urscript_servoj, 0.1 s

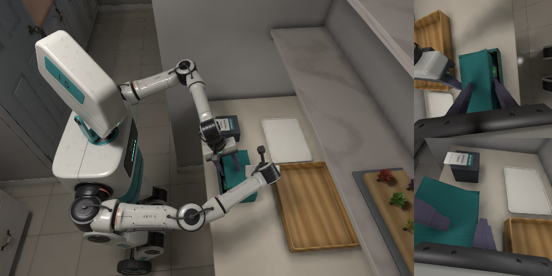R joints 83 5 -70 38 -82 78 -59, 628 31 82, 1 54 -84, 100 -2 0, 0. L joints 104 19 -97 98 -96 76 -4, 515 9 121, 34 -11 -93, -94 -12 -33, 59. Torso joints 306. Base. Camera 395 -545 1089, 2 60 -80, 100 -3 1
servoj([1.4407, 0.0802, -1.2279, 0.6600, -1.4253, 1.3613, -1.0356]) # right
rq_move(255) # right
servoj([1.8094, 0.3378, -1.6914, 1.7049, -1.6768, 1.3219, -0.0741]) # left
rq_move(137) # left
set_torso([0.306])
set_base([0.000, 0.000, 0.0000])

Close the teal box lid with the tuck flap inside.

servoj([1.4410, 0.0791, -1.2277, 0.6571, -1.4251, 1.3617, -1.0371]) # right
servoj([1.8053, 0.3368, -1.6901, 1.7007, -1.6686, 1.3216, -0.0771]) # left
rq_move(121) # left
set_base([0.000, 0.000, -0.0002])
